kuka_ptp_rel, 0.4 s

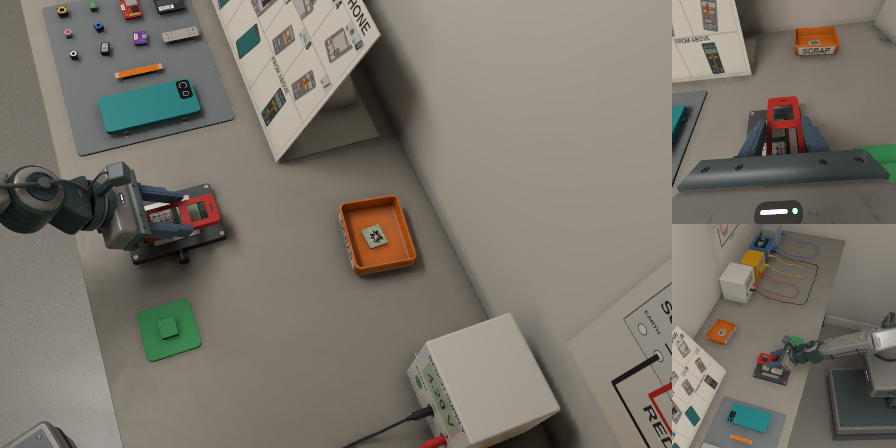R joints -75 41 -65 119 -34 0 -97, 617 126 62, 76 -25 -61, -32 -95 -1, 49. Torso joints 412. Base. Camera 422 -360 975, 36 32 -88, 77 -63 9

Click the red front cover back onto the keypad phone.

PTP_REL {A1 -1.45, A2 1.75, A3 0.48, A4 -0.47, A5 1.01, A6 0.72, A7 1.49}
GRIP(38.1)
